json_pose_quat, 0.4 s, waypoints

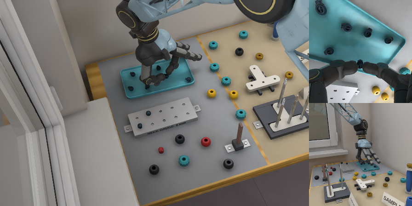R 763 334 815, 0 -22 -98, 47 -86 20, 8, tips 0 -17 158, 30 116 165, 0 14 160, -30 111 168. Base. Camera -47 462 1715, 62 -6 -78, -19 -98 -8
{"arm": {"position": [0.763, 0.334, 0.815], "rotation": [0.108, 0.965, 0.239, -0.028], "gripper": 0.008, "thumb": [0.000, -0.017, 0.158], "index": [0.030, 0.116, 0.165], "middle": [0.000, 0.014, 0.160], "ring": [-0.030, 0.111, 0.168]}, "base": [0.000, 0.000, 0.000]}

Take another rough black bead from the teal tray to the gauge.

{"arm": {"position": [0.711, 0.318, 0.818], "rotation": [0.163, 0.827, 0.528, -0.104], "gripper": 0.000, "thumb": [0.000, -0.016, 0.156], "index": [0.030, 0.118, 0.164], "middle": [0.000, 0.011, 0.159], "ring": [-0.030, 0.117, 0.163]}}
